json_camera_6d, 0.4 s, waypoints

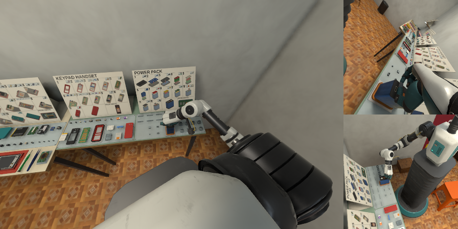R -19 62 697, -9 36 93, -99 4 -11, 5, tips 18 32 106, 18 60 108, 7 44 64, -10 42 58, -21 41 52. Base. Head -29 54. Camera 1507, 0 -57 -82
{"arm": {"position": [-0.019, 0.062, 0.697], "rotation": [0.079, 0.931, -0.357, -0.993, 0.041, -0.113], "gripper": 0.005, "thumb": [0.018, 0.032, 0.106], "index": [0.018, 0.060, 0.108], "middle": [0.007, 0.044, 0.064], "ring": [-0.010, 0.042, 0.058], "little": [-0.021, 0.041, 0.052]}, "base": [0.000, 0.000, 0.000], "head": [-0.500, 0.950]}

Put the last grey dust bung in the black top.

{"arm": {"position": [-0.012, 0.062, 0.698], "rotation": [0.080, 0.936, -0.344, -0.992, 0.042, -0.116], "gripper": 0.000, "thumb": [0.018, 0.035, 0.105], "index": [0.019, 0.055, 0.106], "middle": [0.007, 0.044, 0.064], "ring": [-0.010, 0.041, 0.058], "little": [-0.021, 0.041, 0.053]}, "base": [0.000, 0.000, 0.000], "head": [-0.498, 0.951]}
